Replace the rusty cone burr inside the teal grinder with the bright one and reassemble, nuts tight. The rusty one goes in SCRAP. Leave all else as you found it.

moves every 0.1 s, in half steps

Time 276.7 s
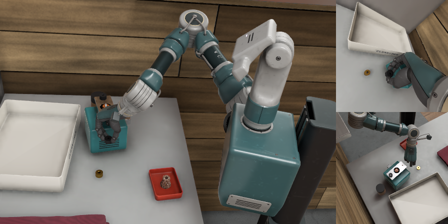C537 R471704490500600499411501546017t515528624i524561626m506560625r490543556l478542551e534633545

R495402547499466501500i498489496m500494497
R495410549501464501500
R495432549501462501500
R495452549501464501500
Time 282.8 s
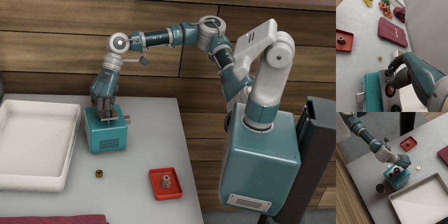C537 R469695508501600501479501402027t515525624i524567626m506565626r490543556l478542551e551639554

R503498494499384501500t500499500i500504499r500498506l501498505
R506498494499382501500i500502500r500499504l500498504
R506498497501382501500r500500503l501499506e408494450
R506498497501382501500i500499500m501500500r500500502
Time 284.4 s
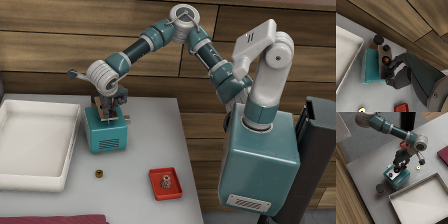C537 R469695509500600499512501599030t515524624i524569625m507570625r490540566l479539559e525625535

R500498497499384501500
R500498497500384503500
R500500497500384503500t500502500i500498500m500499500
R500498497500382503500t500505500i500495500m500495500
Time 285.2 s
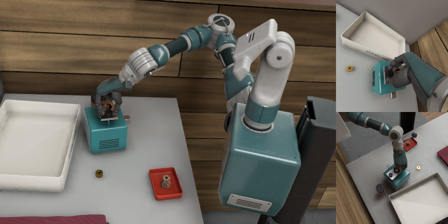C537 R469695508501600500402501521021t516527625i524563626m507564625r490540566l479539559e557638556

R497500500498458504500i500500499m500498500
Rt500510498i499498499m500499499
Rt500518496i499494498m499497498r500500497l500500497
Rt501521494i499491498m499494497l501500497
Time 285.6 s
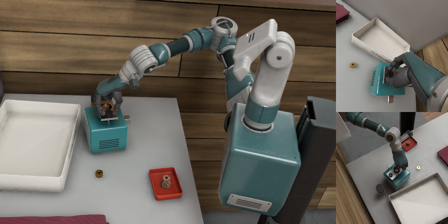C537 R469695508500600500400500502019t515527625i523561625m506561625r490540564l479539558e561640557

R499498499500508500500r500500497
R500500500500542497500r500500497l501501498e477506497
R500500503500582497500l500500498
R501502504500610497500i498492497r500500497l500500498
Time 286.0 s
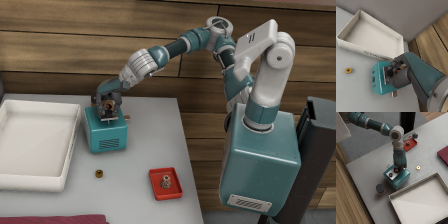C537 R469695509500600499407501537017t515528624i524561625m506560624r490540561l479540555e556640556

R503500503503618497500t502518495r500500497l500500498
R503502503503620497500
R504502504503620497500r500501498l500501498e401464445
R506500506503622497500
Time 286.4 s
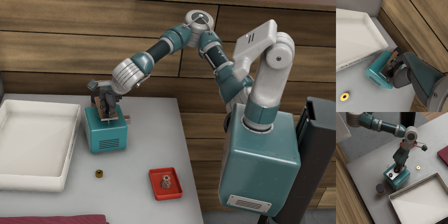C537 R469695509499600499461501592017t515528625i524560625m506560624r490540558l479540553e538633547

R507502504503622497500e418466437
R507502502503622497500m500496499r499501499l500501499e429468437
R508500500503620497500e442466439
R507502499502620496500e452476446
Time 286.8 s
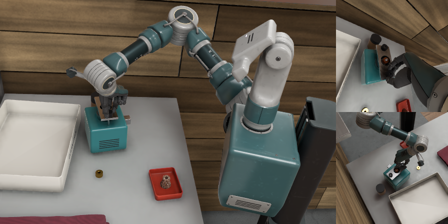C537 R470695508499600499540501592017t514527625i524560625m506560624r490541557l478541552e524627536

R507500499502620496500t503520494r500501499l500501499
R507500499502622496500
R506500497503620497500e479522492
R504500496503620497500t504519494r500501499
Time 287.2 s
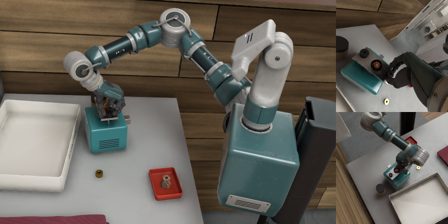C537 R470695508499600500594501534017t514528625i524560625m506560625r490542556l478542551e518627531

R504500496503620497500
R503500494500620497500
R503500494500620497500
R502498496500620497500
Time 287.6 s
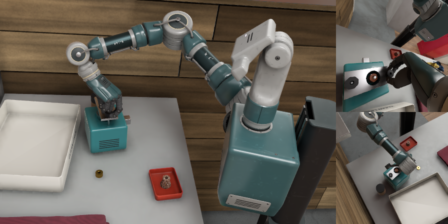C537 R470695508499600500594501465017t515528624i524560625m506560625r490543556l478542551e521631535

R500498494500620497500
R500498494500620497500e571522557
R499498496500620497500e582528560
R499498496499620499500
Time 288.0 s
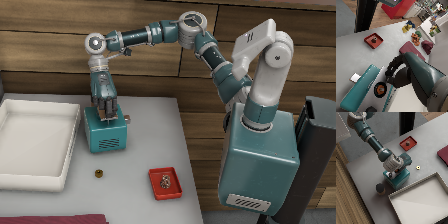C537 R469695508500600501529501404017t515529624i524561625m506561625r490543556l478542551e534635546

R497498497500618500500t503514496m500496498e595522550
R497498497500618500500t501505499i499497499m500498499
R497498497500612500500t499499500i500501500m500501500
R497496497497578500500t499499500
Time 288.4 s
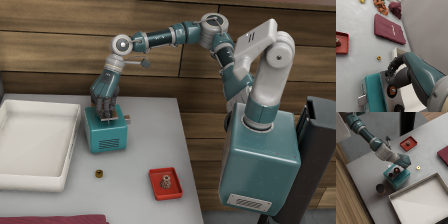C537 R469695508500600501454501411020t515526625i524562625m506561625r490543556l478542551e552637554

R499496496497530500500t499499500i500502500m500502500e522514509
R500498497500468500500t500499500i500502500m500503500
R503500497501418501500t501497499i500505500m500506500r500500501l500499501
R503498497501390501500i500505500m500506500r500500503l501498503
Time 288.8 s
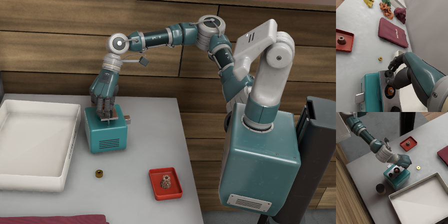C537 R469695508500600501480501402027t515524624i524566625m506566625r490542556l478542551e550639554

R506498497499382501500t500498500i500504500r500499503l501498506
R507498499499382501500t500501500r500498507l500499503
R506500500500382500500i500501500r500499504l501498503e408496450
R504500499500382500500r500500504l501498503
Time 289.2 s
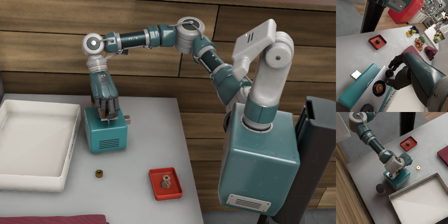C537 R469695508499600500557501418030t515524624i524569625m506569625r490541562l479539556e532639546

R504498499500382500500r500500502l501499503e425486444
R504498499500382500500r500500502
R503498500501382501500r500500502e452478452
R503500500501382501500r500500502l500500501e464464454
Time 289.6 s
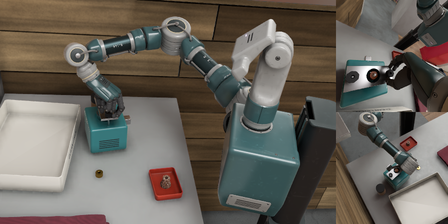C537 R470695508499600499597500475030t515524624i524569625m506569625r490541565l479539559e520637536

R504500502501382501500r500499501e477456461
R503498500501382501500e491454470
R503498500501382501500e503460483
R503498500501384501500
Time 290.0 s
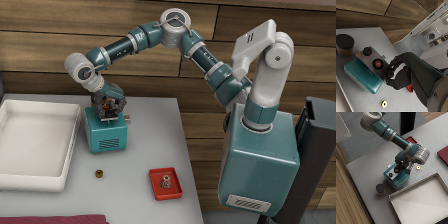C537 R470695508499600500579501561030t515524624i524569625m506569625r490540566l479539559e518627531

R503500500500384500500
R501500499499384501500e536482524
R501500499499384501500
R502498496499382501500
